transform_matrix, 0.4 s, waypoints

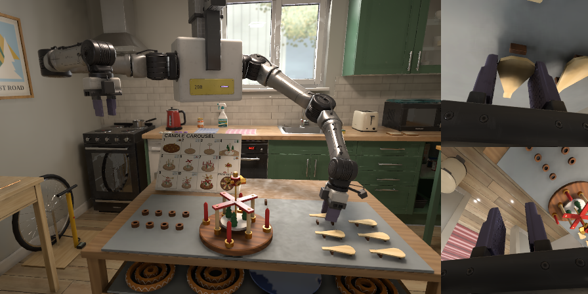R 340 -431 1287, 1 0 -100, -48 87 0, 28. L 552 285 908, -8 -15 -99, 90 -43 -1, 41. Base. Camera 1216 -350 1360, -92 31 -23, 33 95 -1
right matrix: -0.875 -0.485 0.006 0.340 -0.485 0.875 0.004 -0.431 -0.007 0.001 -1.000 1.287; gripper: 0.028
left matrix: 0.423 0.903 -0.080 0.552 0.890 -0.430 -0.152 0.285 -0.171 -0.007 -0.985 0.908; gripper: 0.041
base: 0.000 0.000 0.000

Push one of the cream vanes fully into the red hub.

right matrix: -0.875 -0.485 0.006 0.340 -0.485 0.875 0.004 -0.430 -0.007 0.000 -1.000 1.287
left matrix: 0.038 0.997 -0.074 0.523 0.973 -0.054 -0.225 0.248 -0.228 -0.063 -0.972 0.974; gripper: 0.031
